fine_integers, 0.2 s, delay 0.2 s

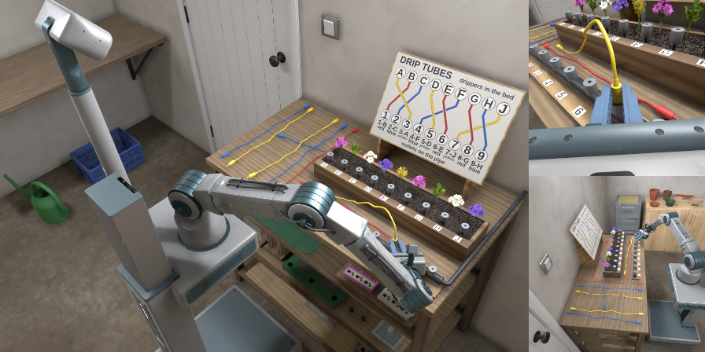R 426 -452 74, 68 68 -27, 70 -71 0, 13. Base. Camera -359 -851 1149, 46 57 -68, 72 -69 -9
42638,-45240,7418,-20268,-8275,-15364,1268,0,0,0

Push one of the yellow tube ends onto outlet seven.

42634,-45250,7577,-20262,-8290,-15377,6,-3,-1,-6
